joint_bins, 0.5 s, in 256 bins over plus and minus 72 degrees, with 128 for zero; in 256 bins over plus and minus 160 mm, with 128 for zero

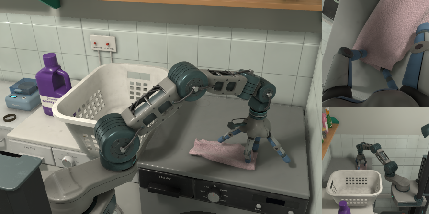R joints 41 8 52 63 2 67 -39, 503 -489 21, -3 1 -100, 97 -22 -4, 67, tips 0 -43 158, 124 0 138, 0 43 158, -124 0 138. Torso joints 579. Camera -530 -492 811, 81 28 -51, 31 -95 -3

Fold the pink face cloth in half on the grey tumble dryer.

128 127 131 119 134 138 133 70 128 139 128 128 128 128 128 119 128 128 128 128 128
